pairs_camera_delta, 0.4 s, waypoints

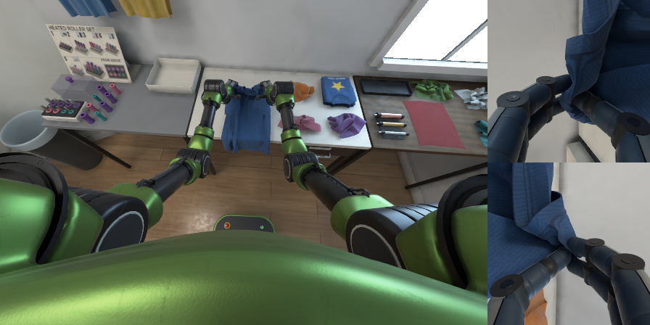R 108 -415 890, -29 -70 65, -9 -66 -75, 0, tips 0 -7 146, 12 7 148, -12 4 147. L -50 -421 895, 37 -67 64, -12 65 75, 0, tips 0 9 146, 12 -4 148, -12 -5 147. Base. Head 3 66. Camera 1600, 0 -40 -91

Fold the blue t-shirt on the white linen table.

R: position x=+0 y=-18 z=-26 rotation rx=+1.9 ry=-0.3 rz=+0.2 thumb thumb_x=+0 thumb_y=+28 thumb_z=-17 index index_x=+0 index_y=-23 index_z=-12 middle middle_x=+0 middle_y=-22 middle_z=-12 | L: position x=+0 y=-18 z=-27 rotation rx=+1.7 ry=+0.6 rz=-0.2 thumb thumb_x=+0 thumb_y=-27 thumb_z=-16 index index_x=+0 index_y=+23 index_z=-13 middle middle_x=+0 middle_y=+21 middle_z=-11
